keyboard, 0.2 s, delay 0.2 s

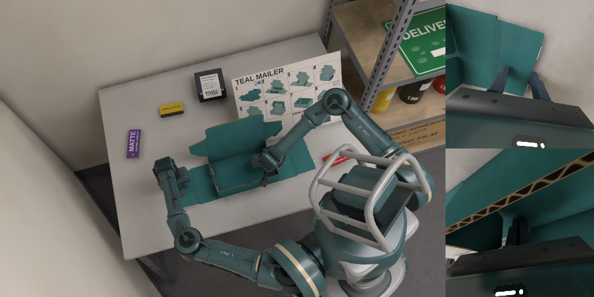R 52 1506 702, -1 89 45, -100 -1 -2, 2. L -286 1502 594, 7 100 3, -96 8 -26, 45. Base. Camera 2324, -7 89 45, 100 8 0

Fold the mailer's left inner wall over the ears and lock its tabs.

R> x2 L> d10 r17 w3 l1 x2
